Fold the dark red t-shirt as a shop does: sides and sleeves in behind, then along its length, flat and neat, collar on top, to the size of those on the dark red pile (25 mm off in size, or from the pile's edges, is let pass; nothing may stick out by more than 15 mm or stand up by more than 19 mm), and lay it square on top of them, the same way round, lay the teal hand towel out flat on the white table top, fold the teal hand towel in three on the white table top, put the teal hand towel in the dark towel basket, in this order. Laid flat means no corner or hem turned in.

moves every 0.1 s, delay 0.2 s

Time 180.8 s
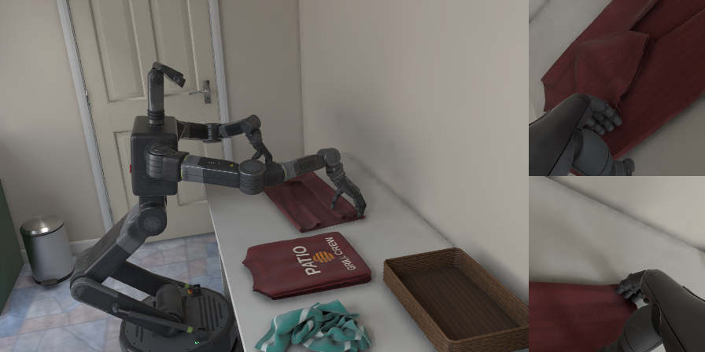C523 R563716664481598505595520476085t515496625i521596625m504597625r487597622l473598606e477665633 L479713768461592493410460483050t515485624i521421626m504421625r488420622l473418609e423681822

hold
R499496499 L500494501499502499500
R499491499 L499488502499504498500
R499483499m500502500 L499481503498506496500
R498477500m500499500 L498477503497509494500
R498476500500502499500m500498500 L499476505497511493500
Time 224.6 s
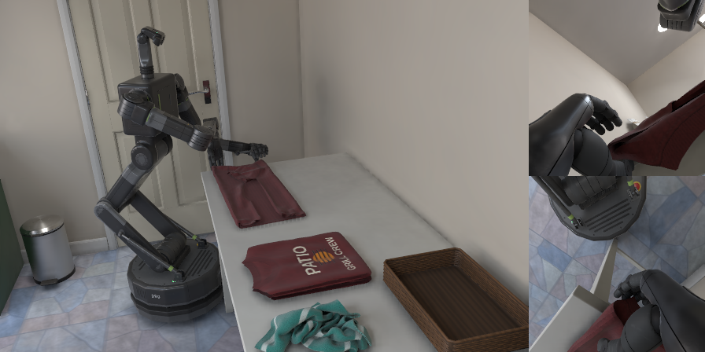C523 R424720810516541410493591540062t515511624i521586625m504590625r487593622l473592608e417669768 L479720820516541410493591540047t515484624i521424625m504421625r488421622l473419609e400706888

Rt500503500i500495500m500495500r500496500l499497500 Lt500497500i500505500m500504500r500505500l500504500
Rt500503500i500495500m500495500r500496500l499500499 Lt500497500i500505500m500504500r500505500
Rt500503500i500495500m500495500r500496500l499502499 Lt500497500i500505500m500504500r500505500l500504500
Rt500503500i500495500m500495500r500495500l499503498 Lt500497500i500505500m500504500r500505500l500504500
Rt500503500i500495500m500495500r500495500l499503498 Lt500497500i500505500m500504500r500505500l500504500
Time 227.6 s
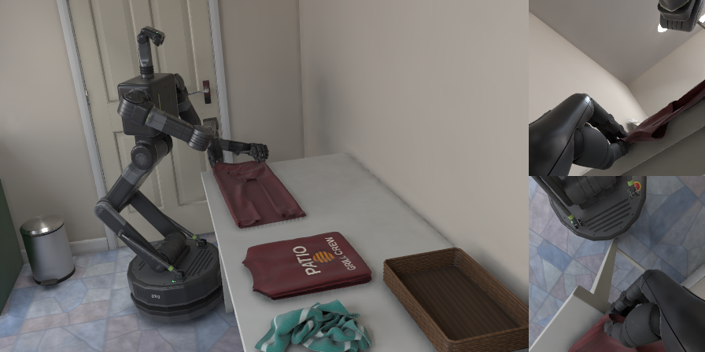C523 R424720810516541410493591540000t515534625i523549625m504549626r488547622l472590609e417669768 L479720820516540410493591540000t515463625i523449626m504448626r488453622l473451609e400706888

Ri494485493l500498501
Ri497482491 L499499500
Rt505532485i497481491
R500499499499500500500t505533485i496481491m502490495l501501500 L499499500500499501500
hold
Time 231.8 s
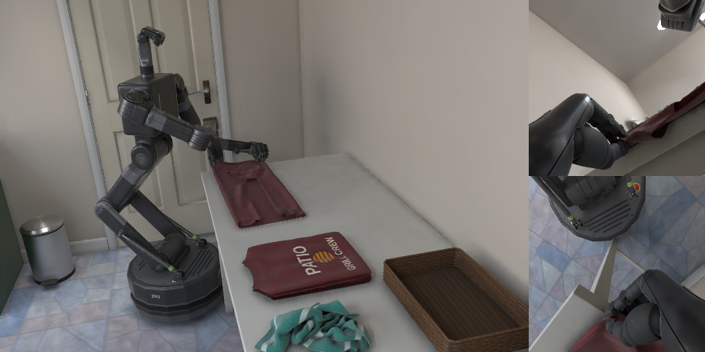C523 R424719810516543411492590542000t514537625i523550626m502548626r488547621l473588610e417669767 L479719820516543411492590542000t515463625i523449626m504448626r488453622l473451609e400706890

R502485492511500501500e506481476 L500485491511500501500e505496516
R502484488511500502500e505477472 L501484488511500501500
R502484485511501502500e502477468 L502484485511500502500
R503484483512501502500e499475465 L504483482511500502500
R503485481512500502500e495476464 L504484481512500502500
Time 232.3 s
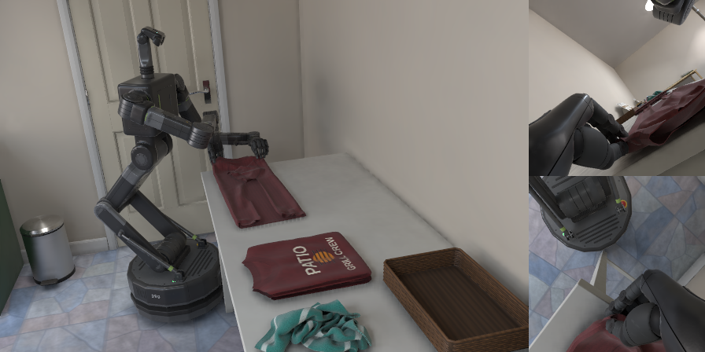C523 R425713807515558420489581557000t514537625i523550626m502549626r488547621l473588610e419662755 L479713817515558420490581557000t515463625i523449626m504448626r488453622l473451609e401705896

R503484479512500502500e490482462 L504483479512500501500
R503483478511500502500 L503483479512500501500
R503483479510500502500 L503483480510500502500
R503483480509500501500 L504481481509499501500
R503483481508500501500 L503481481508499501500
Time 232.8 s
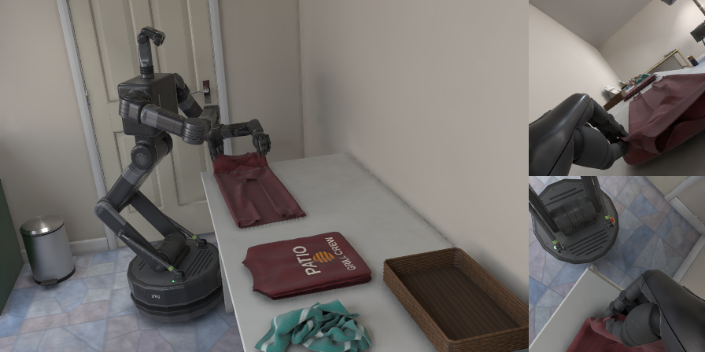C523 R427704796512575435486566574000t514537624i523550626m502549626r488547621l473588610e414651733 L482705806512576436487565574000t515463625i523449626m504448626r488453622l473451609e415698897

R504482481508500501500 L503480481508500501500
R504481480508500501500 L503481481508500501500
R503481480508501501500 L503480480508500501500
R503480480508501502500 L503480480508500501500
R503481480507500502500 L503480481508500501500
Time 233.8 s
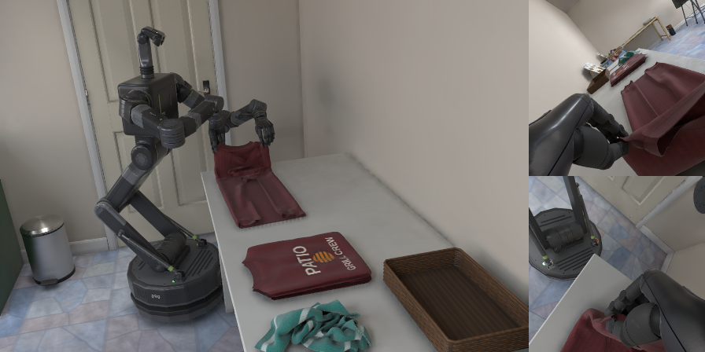C523 R432687778508591459484542589000t514537624i523550626m502549626r488547621l473588610e398645711 L487687788508591459483542589000t515463625i523449626m504448626r488453622l473451609e435683883

R503481482505500501500 L503480482505500501500e518472486
R503481482505500501500 L503480483505500501500e516473484
R503481482505500501500 L503481483505500500500
R503481482505500501500 L503481482505500500500
R504481482505501501500 L503480482505500501500
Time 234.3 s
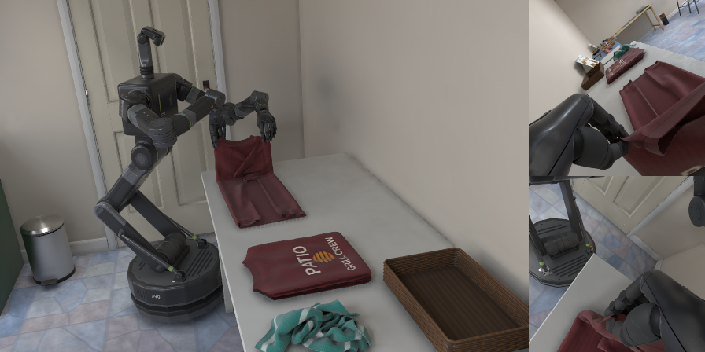C523 R434678768506595469483532593000t514537624i523550626m502549626r488547621l473588610e390641705 L489678778505595469483531593000t515463625i523449626m504448626r488453622l473451609e444671874

R504481482505501501500 L503480482505500501500
R503481483505500501500 L504480482506500500500
R503481483505500501500 L504480483506500500500
R503481483505500501500 L503480483505500501500
R503481483506500501500 L503481483505500501500e501465475
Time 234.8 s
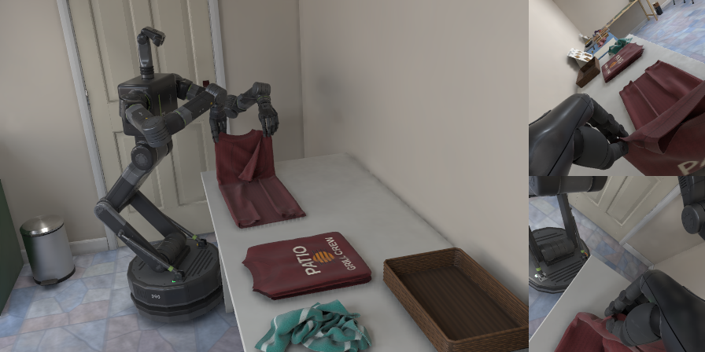C523 R436668758504598478483522596000t514537624i523550626m502549626r488547621l473588610e385639701 L491669768504598479482522596000t515463625i523449626m504448626r488453622l473451609e448657861

R503481483505500501500 L503481483505500500500e500461477
R503482485504500500500 L503481485505500500500e497461478
R502484487504500500500 L502484487504500500500e495465478
R502488491503500501500 L502488491503500500500e494473482
R501492494502500501500 L501491494e495481487
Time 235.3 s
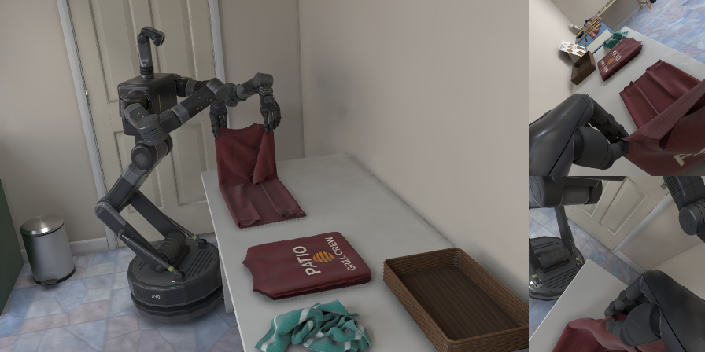C523 R439659749502599488483512598000t514537624i523550626m502549626r488547621l473588610e383636699 L493659759502599489482512598000t515463625i523449626m504448626r488453622l473451609e448639849

R500495498 L500495498
L500496501500499500500
hold
L498498501500500500500
L498499501
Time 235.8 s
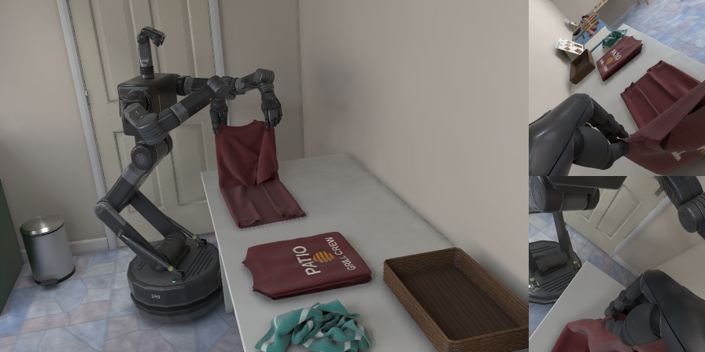C523 R439656746501600492482508598000t514537624i523550626m502549626r488547621l473588610e382635699 L495656756501600492482508598000t515463625i523449626m504448626r488453622l473451609e447631843

hold
R500499502 L499499503
R500498503
L499499503
hold
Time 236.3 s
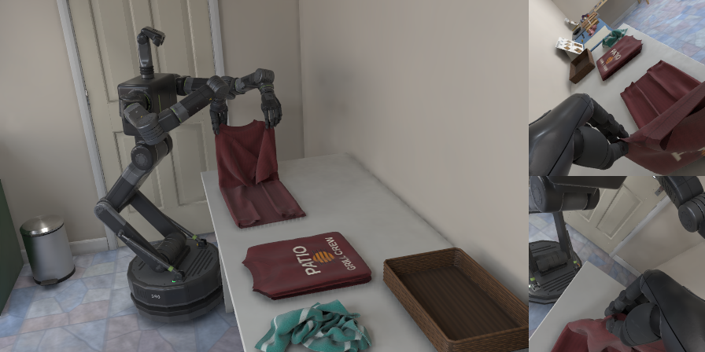C523 R439656746501600491482509598000t514537624i523550626m502549626r488547621l473588610e383635699 L494656756501600492482508598000t515463625i523449626m504448626r488453622l473451609e447631844

hold
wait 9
R499499502 L499498502
R500499503 L499498503 B500499500
R500499504 L499498504 B500498500
R500499504 L499499505 B500497500
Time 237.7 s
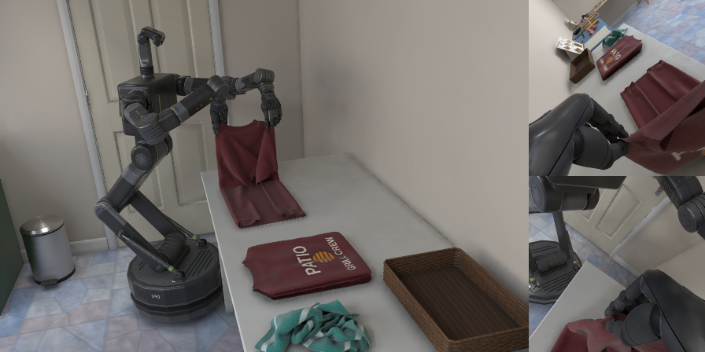C523 R439656746501600491482509598000t514537624i523550626m502549626r488547621l473588610e383635699 L494656756501600492482508598000t515463625i523449626m504448626r488453622l473451609e447631844

R500499505 L500499505 B500496500
R500499506 L500499507 B500494501
R500498507 L500499507 B500493501
R500498508 L500499508 B501493501
R501498510 L501499509 B501492500
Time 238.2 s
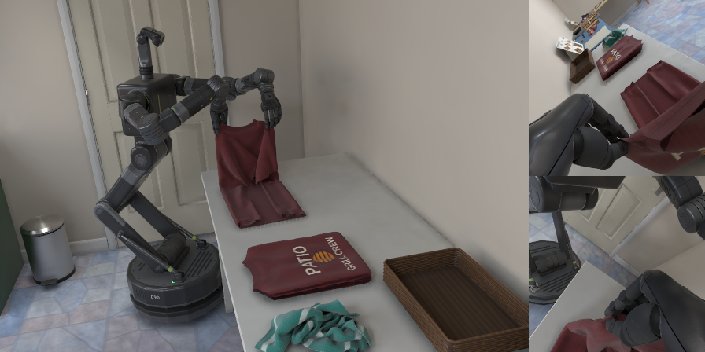C523 R439656747501600491482509598000t514537624i523550626m502549626r488547621l473588610e383635698 L494656756501600492482508598000t515463625i523449626m504448626r488453622l473451609e447632844

R502499511 L502498511 B500491501
R501499511e504498502 L501498511 B500490501
R500499511e504497502 L500498511500501500500 B500489501
R501498512 L501499512 B501488500
R502499513501501500500 L502499513 B501487501
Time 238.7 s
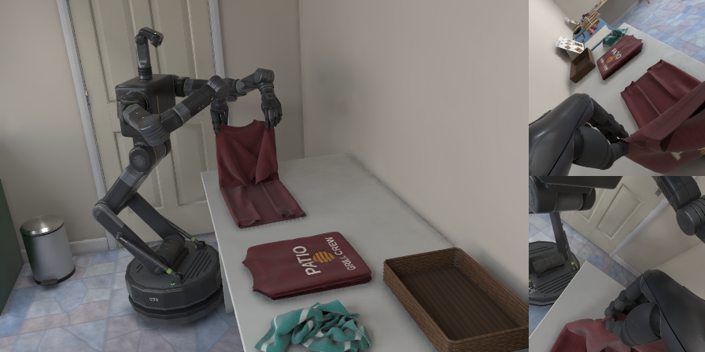C523 R440656747501600491482509598000t514537624i523550626m502549626r488547621l473588610e385635695 L494656757501600492481508598000t515463625i523449626m504448626r488453622l473451609e448634844

R503499514 L502499513 B501487501
R502499515 L503499515 B500486501
R502499516 L502498515 B500485501
R501499516 L502498516 B500484501
R502499515 L501498515 B501484501
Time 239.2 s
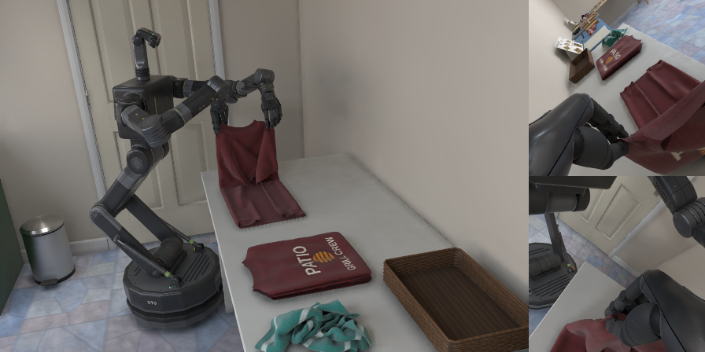C523 R440656747501600492482508598000t514537624i523550626m502549626r488547621l473588610e387635690 L494656756501600492482508598000t515463625i523449626m504448626r488453622l473451609e448636843

R503499516 L502499516500501500500 B501484501
R503499517 L503499516 B501484502
R503499518 L503499517 B500483502
R502498518500501499500 L502498517 B500483501
R502498517 L502499517 B501482501
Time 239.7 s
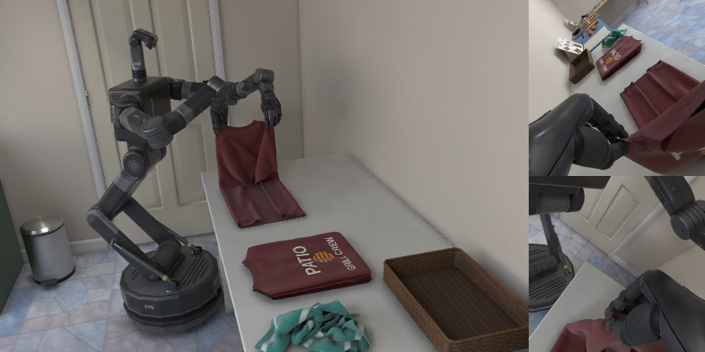C523 R440656747501600492482508598000t514537624i523550626m502549626r488547621l473588610e391635685 L494656756501600492482508598000t515463625i523449626m504448626r488453622l473451609e448638841

R502498516 L502499517 B501483501
R504499517 L504499517 B501483501
R503499518e510496508 L503499517 B500483501
R502498519 L502498517500501500500 B501482502
R501499517500501500500 L502499517 B501483502
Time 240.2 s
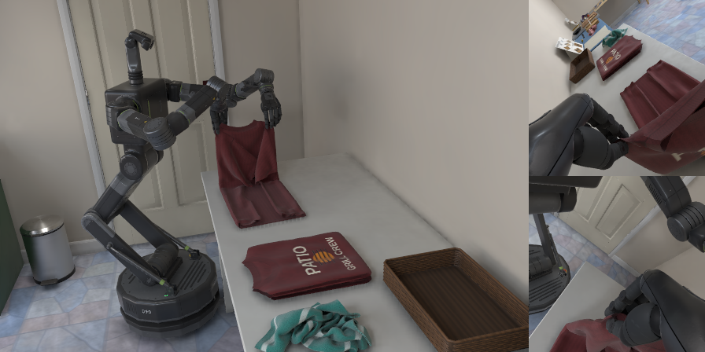C523 R440656746502600492482508598000t514537624i523550626m502549626r488547621l473588610e394635680 L494656756501600492482508598000t515463625i523449626m504448626r488453622l473451609e447640839

R502499516 L502498516 B501483501
R503499516 L503499516 B500483501
R502499516 L503498515 B500484501
R502499515 L502499515 B501484501
R502499516 L502499516 B501484501
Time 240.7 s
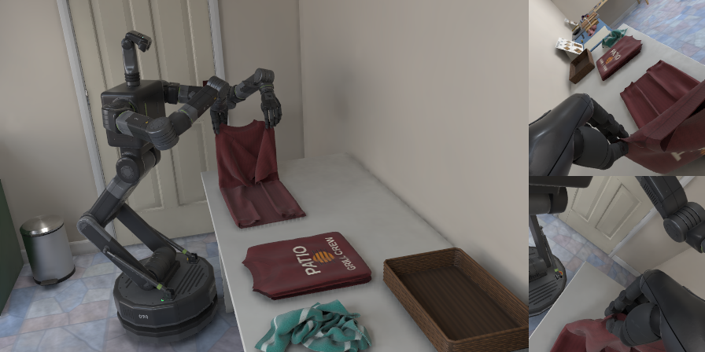C523 R439656747501600492483508598000t514537624i523550626m502549626r488547621l473588610e398634675 L494656756501600492482508598000t515463625i523449626m504448626r488453622l473451609e444641836

R503499514 L502499514 B500486501
R502499514 L502499513500501500500 B500486501
R501498514 L501498513e500498509 B501487501
R501499513 L501498512 B501487501
R502499511500501500500 L502499511 B500488501
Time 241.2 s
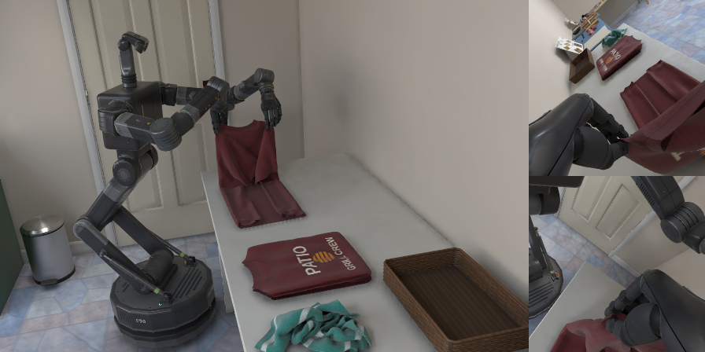C523 R439656747501600492482508598000t514537624i523550626m502549626r488547621l473588610e400634673 L494656756501600492482508598000t515463625i523449626m504448626r488453622l473451609e443642834

R501499510 L501500510 B500489501
R500498510 L500498509 B500490501
R501499509 L501498509 B501491501
R501499509 L501499509 B501492501
R501499507 L501499507 B500493500
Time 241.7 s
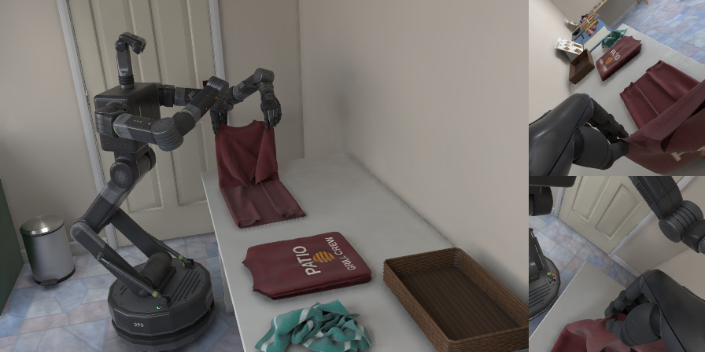C523 R439655747501600492483508598000t514537624i523550626m502549626r488547621l473588610e402633671 L494656756501600492482508598000t515463625i523449626m504448626r488453622l473451609e441642833

R500499506 L500499506 B500494500
R499499505 L499498505 B500495500
R499499504 L499498504 B500496501
R500499503 L500499503 B500497500
B500498500
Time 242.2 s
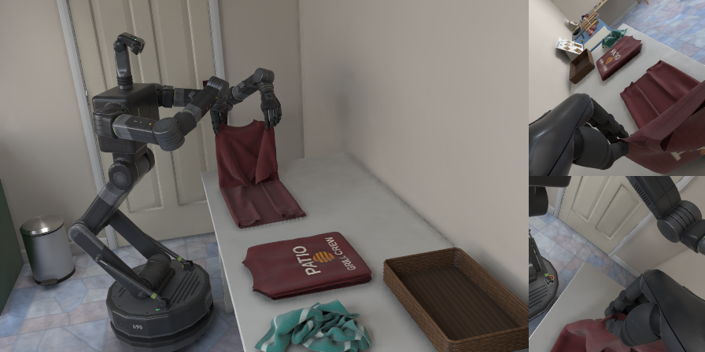C523 R439655747501600492483508598000t514537624i523550626m502549626r488547621l473588610e404633670 L494656756501600492482508598000t515463625i523449626m504448626r488453622l473451609e440642831

R499499501 L499499501
R499499501 L499499502 B500499500
R499499502 L499499503
R498499502 L498499502 B502499500
R497499502 L497498502 B502498501
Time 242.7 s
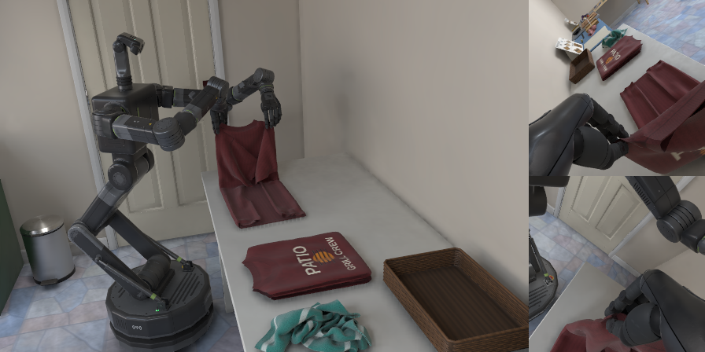C523 R439655747501600492483508598000t514537624i523550626m502549626r488547621l473588610e404633670 L494656757501600492482508598000t515463625i523449626m504448626r488453622l473451609e440643831

R497499502e500496500 L497499502 B503498501
R497499503 L497499502 B503497500
R496498504 L496498503 B504497500
R495499504 L496499505 B504496500
R495499504 L495499505 B504496501
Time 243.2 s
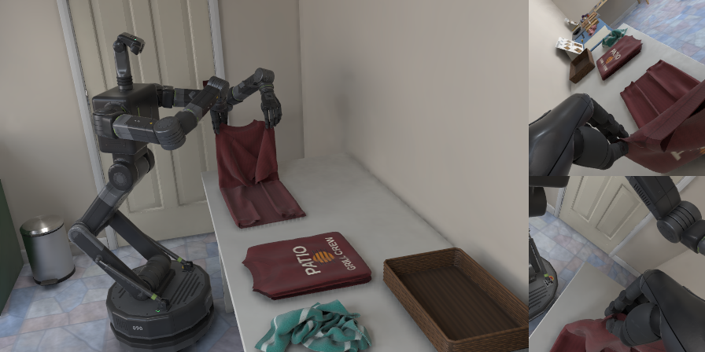C523 R440655747501600492482508598000t514537624i523550626m502549626r488547621l473588610e405632669 L494656757501600492482508598000t515463625i523449626m504448626r488453622l473451609e441643831

R495499505 L495499505 B505495501
R494499506 L494498506 B506495501
R494499507 L494498506 B506494500
R494499507 L494499506 B506494500
R493499508 L493499507 B507494501
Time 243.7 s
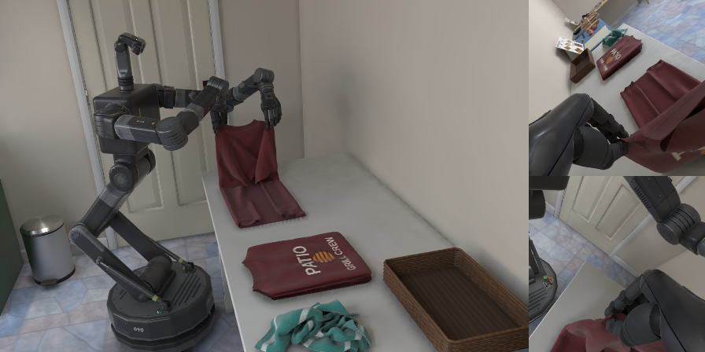C523 R439655747502600492482508598000t514537624i523550626m502549626r488547621l473588610e408632667 L494656757501600492482508598000t515463625i523449626m504448626r488453622l473451609e442644832

R493499508 L492499508 B508493501
R493499509 L493499509500501500500 B508492501
R493499508500501500500 L493499508 B508492501
R492499508 L492498508 B509492501
R491499509 L491498509 B509492501
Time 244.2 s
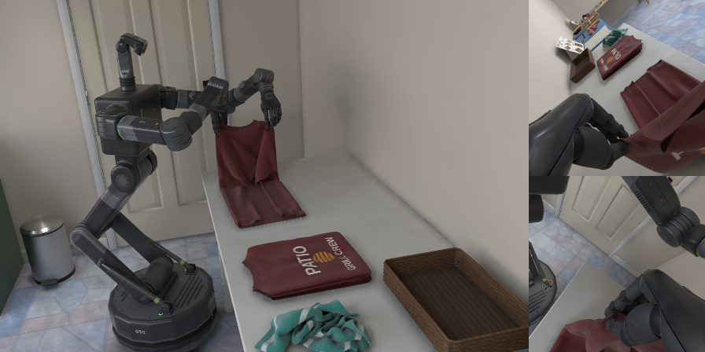C523 R439656747501600492482508598000t514537624i523550626m502549626r488547621l473588610e413632664 L494656757501600492482509598000t515463625i523449626m504448626r488453622l473451609e444646832

R491498511 L491499510 B509491501
R491498511 L491499510 B510491501
R490499511 L491498510 B510491501
R491500510 L491499510 B511490501
R491499511 L491499511 B511490501
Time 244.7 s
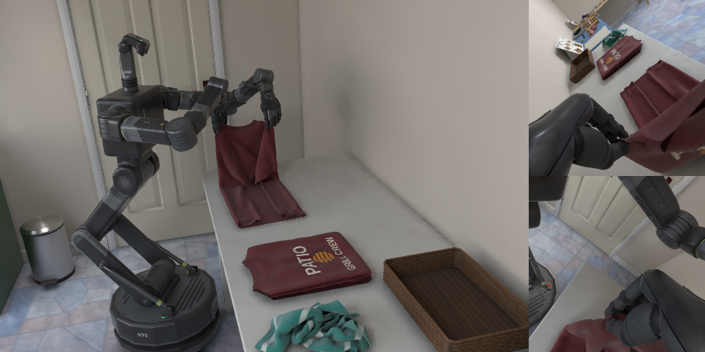C523 R439655747501600492482509598000t514537624i523550626m502549626r488547621l473588610e417631662 L494656757502600492482509598000t515463625i523449626m504448626r488453622l473451609e445648833

R490499512 L490498511 B511489501
R489499512 L490499512500501500500 B511489501
R489499512 L489499512 B512489501
R489499512500501500500 L489499512 B512489501
R490499512 L490499512 B512489501
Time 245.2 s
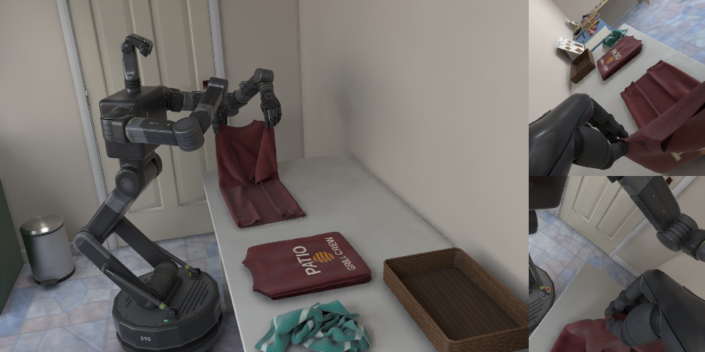C523 R439656747501600492482509598000t514537624i523550626m502549626r488547621l473588610e424631659 L494656757501600491482509598000t515463625i523449626m504448626r488453622l473451609e446649833

R489499513 L489498512 B512489501
R489499513e503493507 L489498512 B513488501
R489499513e503493507 L489499513 B513488501
R489498512e504497510 L489499512 B513488502
R488499514 L488499512501501500500 B513488502
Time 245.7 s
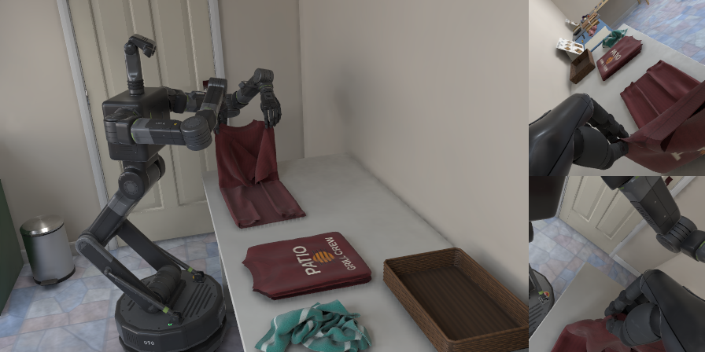C523 R439656747501600491483509598000t514537624i523550626m502549626r488547621l473588610e431629656 L494656757502600491482509598000t515463625i523449626m504448626r488453622l473451609e447651833

R488499514 L489498513 B513488501
R488499514 L488498513e491498515 B513488501
R489499513501501500500 L489499513e490498516 B513488501
R488499514 L489499514 B513488502
R489499513 L489499513 B513488501
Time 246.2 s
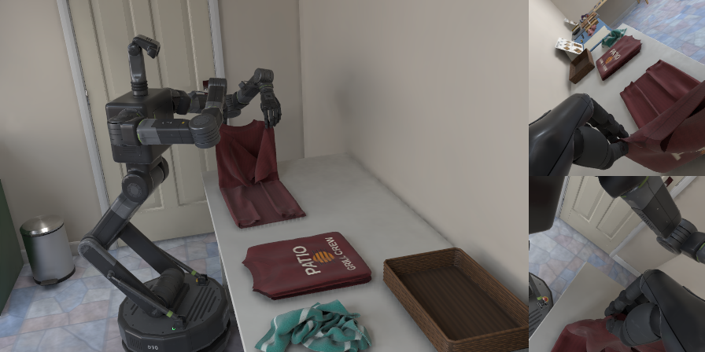C523 R439656747501600491482509598000t514537624i523550626m502549626r488547621l473588610e439628654 L494656757502600492482508598000t515463625i523449626m504448626r488453622l473451609e448651832

R489499513 L489498512 B513488501
R488499513 L488499512500501501500 B513488501
R488499513500501499500 L489499512 B513488502
R489498513 L489498513 B513488502
R489499513 L489498513 B512488501
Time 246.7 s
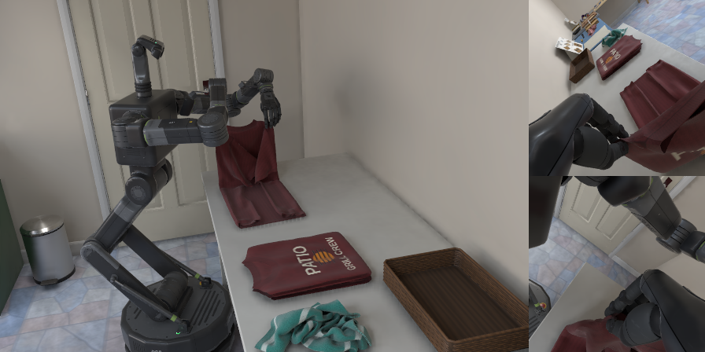C523 R439656747501600492482508598000t514537624i523550626m502549626r488547621l473588610e447626653 L494656757501600492482508598000t515463625i523449626m504448626r488453622l473451609e448651832

R489499513 L489498512 B512488501
R489499513 L489499512 B512488501
R490498512 L489499512 B512489501
R490499512 L490499512500501500500 B512489501
R489499512 L490499512 B512489501
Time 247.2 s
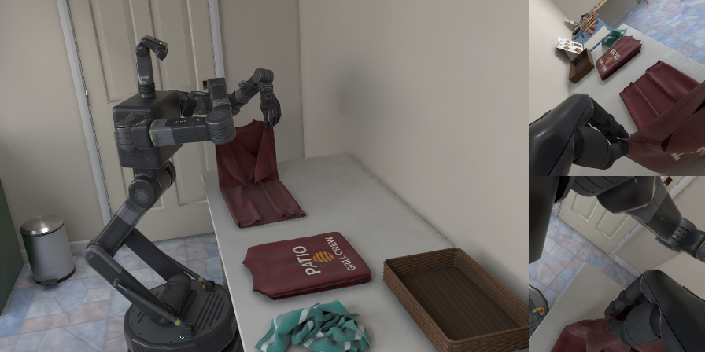C523 R439656747502600492483509598000t514537624i523550626m502549626r488547621l473588610e453624653 L493656757501600492482508598000t515463625i523449626m504448626r488453622l473451609e446650831

R490499511 L491499511 B512490501
R490499511500501500500 L490498510 B511490501
R491499511 L491498510 B511490501
R490499511 L490499510 B510490501
R491499509 L491499509 B510491501
